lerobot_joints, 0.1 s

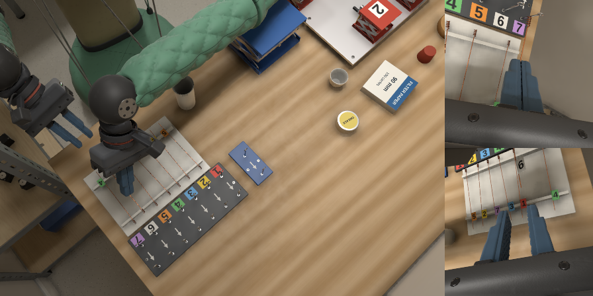R joints -5 8 -1 135 20 -87 5, 607 -211 943, 63 27 -73, 18 -96 -20, 20. L joints 50 16 -71 102 -151 73 94, 749 -181 925, 50 -35 -80, 17 -86 48, 0. Torso joints 796. Camera 994 -89 1734, -26 14 -96, 51 86 -1
{"right_j1.pos": -4.6, "right_j2.pos": 7.9, "right_j3.pos": -0.9, "right_j4.pos": 134.8, "right_j5.pos": 20.3, "right_j6.pos": -86.9, "right_j7.pos": 5.0, "right_grip.pos": 19, "left_j1.pos": 50.1, "left_j2.pos": 16.4, "left_j3.pos": -71.1, "left_j4.pos": 102.0, "left_j5.pos": -151.2, "left_j6.pos": 73.0, "left_j7.pos": 94.1, "left_grip.pos": 0, "t1.pos": 795.9}

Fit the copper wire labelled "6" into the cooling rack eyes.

{"right_j1.pos": -1.9, "right_j2.pos": 6.8, "right_j3.pos": -0.3, "right_j4.pos": 131.7, "right_j5.pos": 22.0, "right_j6.pos": -84.7, "right_j7.pos": 5.2, "right_grip.pos": 19, "left_j1.pos": 47.8, "left_j2.pos": 18.4, "left_j3.pos": -69.0, "left_j4.pos": 103.0, "left_j5.pos": -152.2, "left_j6.pos": 66.0, "left_j7.pos": 94.8, "left_grip.pos": 0, "t1.pos": 795.7}
